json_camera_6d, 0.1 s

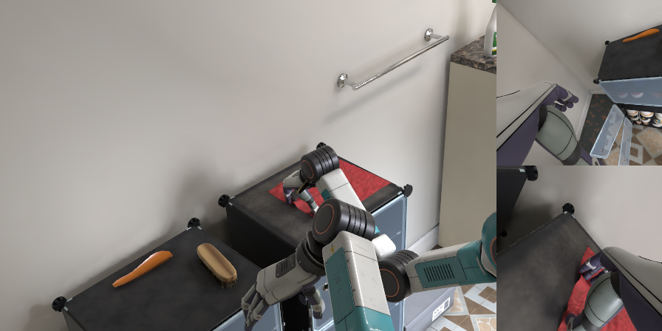R 141 110 1748, 23 76 61, -61 -37 70, 68, tips 6 8 121, 20 94 122, 4 89 123, -13 86 120, -28 88 105. L 59 250 1105, 10 84 54, 99 -5 -11, 93, tips 15 10 122, 21 -103 119, 4 -105 123, -13 -106 119, -28 -102 98. Camera 1057, -10 -84 -54
{"right": {"position": [0.141, 0.110, 1.748], "rotation": [-0.756, 0.536, -0.376, -0.612, -0.373, 0.697], "gripper": 0.068, "thumb": [0.006, 0.008, 0.121], "index": [0.020, 0.094, 0.122], "middle": [0.004, 0.089, 0.123], "ring": [-0.013, 0.086, 0.120], "little": [-0.028, 0.088, 0.105]}, "left": {"position": [0.059, 0.250, 1.105], "rotation": [0.060, -0.544, 0.837, 0.993, -0.054, -0.106], "gripper": 0.093, "thumb": [0.015, 0.010, 0.122], "index": [0.021, -0.103, 0.119], "middle": [0.004, -0.105, 0.123], "ring": [-0.013, -0.106, 0.119], "little": [-0.028, -0.102, 0.098]}}

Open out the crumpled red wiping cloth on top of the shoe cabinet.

{"right": {"position": [0.121, 0.131, 1.739], "rotation": [-0.760, 0.529, -0.378, -0.608, -0.371, 0.702], "gripper": 0.068, "thumb": [0.015, 0.008, 0.122], "index": [0.021, 0.094, 0.122], "middle": [0.004, 0.089, 0.123], "ring": [-0.013, 0.086, 0.120], "little": [-0.028, 0.088, 0.105]}, "left": {"position": [0.058, 0.250, 1.106], "rotation": [0.060, -0.544, 0.837, 0.993, -0.055, -0.107], "gripper": 0.093, "thumb": [0.015, 0.010, 0.122], "index": [0.021, -0.103, 0.119], "middle": [0.004, -0.105, 0.123], "ring": [-0.013, -0.106, 0.119], "little": [-0.028, -0.102, 0.098]}}
